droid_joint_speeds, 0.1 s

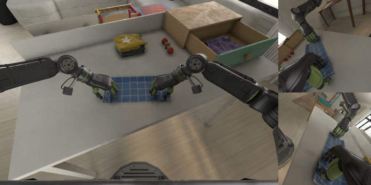R joints 56 42 -64 97 93 -66 -47, 444 -101 866, 0 3 -100, -1 100 3, 32, tips 15 23 124, 21 70 126, 4 70 125, -13 69 121, -28 72 109. L joints 80 53 -99 99 112 -48 -53, 443 155 865, 0 -2 -100, -7 100 -2, 39, tips 15 -20 124, 21 -74 125, 4 -74 126, -12 -74 122, -27 -77 109. Torso joints 419. Base. Head 0 54. Camera 96 1 1378, 59 0 -81, 0 -100 0

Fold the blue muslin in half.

[0.04, 0.01, 0.03, 0.04, 0.02, -0.05, 0.05, 0.66, 0.000, 0.000, 0.000, 0.000, 0.000, 0.000, 0.000, 0.000, 0.000, 0.000, 0.000, 0.000, 0.000, 0.000, 0.000, 0.05, 0.02, 0.03, 0.04, 0.00, -0.05, 0.05, 0.60, 0.000, 0.000, 0.000, 0.000, 0.000, 0.000, 0.000, 0.000, 0.000, 0.000, 0.000, 0.000, 0.000, 0.000, 0.000, 0.000, 0.000, 0.000, 0.00, 0.00, 0.00]
